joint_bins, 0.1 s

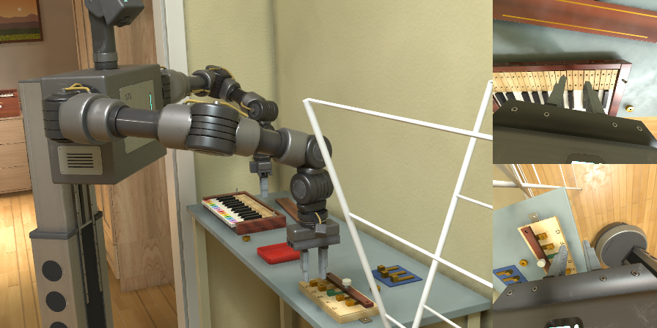R joints 89 17 -111 67 -70 7 18, 616 -204 107, 0 0 -100, -84 -54 0, 30. L joints 89 81 -113 114 -67 -10 142, 340 520 92, 1 0 -100, 36 -93 0, 33. Torso joints 759. Base. Camera 817 -1540 677, -25 94 -22, 97 24 -5

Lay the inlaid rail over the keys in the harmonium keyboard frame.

128 128 128 129 128 128 128 69 137 120 118 120 131 133 93 158 127 128 128 128
